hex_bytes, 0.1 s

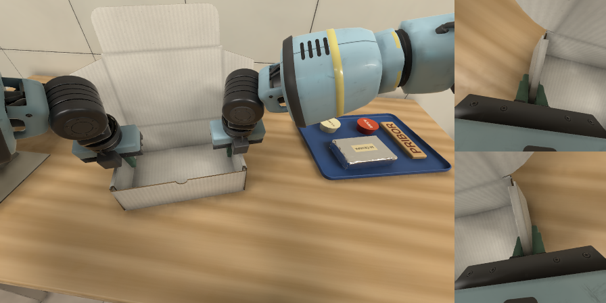R 14 378 379, -6 94 33, 98 0 20, 9. L -236 366 329, -7 94 33, 98 0 20, 9. Base. Head -10 45. Camera 1202, 0 71 71, 100 0 0

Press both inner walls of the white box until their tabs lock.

800800800800800800FEF7EC80C82E800800800EC9800800800800800
